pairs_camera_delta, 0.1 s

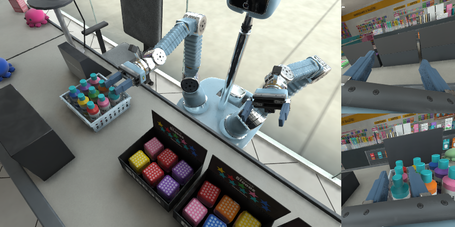R -207 -94 739, -64 59 -49, -77 -50 39, 43. L 274 14 622, -52 64 -56, -79 -11 61, 94. Camera 1561, 0 -61 -79

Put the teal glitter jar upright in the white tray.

R: position x=+13 y=-17 z=+6 rotation rx=+0.6 ry=+0.8 rz=+2.4 | L: position x=+0 y=+0 z=+0
